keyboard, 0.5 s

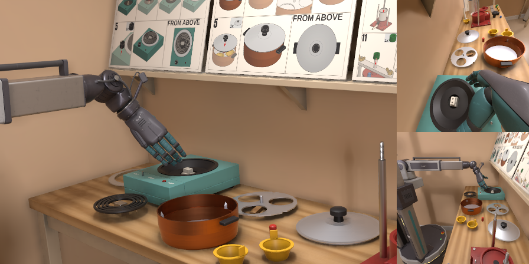R -109 373 1579, 35 66 66, 53 44 -72, 93, tips 15 -22 116, 21 115 112, 4 116 116, -12 116 113, -28 112 91. Base. Camera 520, -2 22 98, 100 8 0

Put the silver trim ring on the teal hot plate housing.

> a25 r6 w44 k6 q18 l7 thumb 0 1 0
